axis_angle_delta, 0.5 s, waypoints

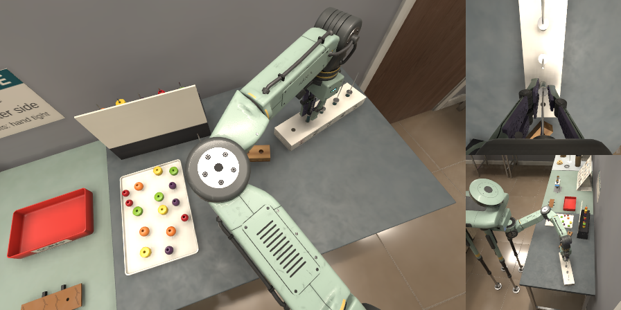R 727 -182 940, 0 0 -100, -97 -23 0, 16. Base. Camera 382 125 1486, 48 -8 -88, -34 -94 -10

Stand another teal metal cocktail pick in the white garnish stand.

position: 0.0 0.0 -1.4; rotation: 0.33 -0.06 -0.94 0.7; gripper: 1.2
base: 0.0 -0.1 0.0
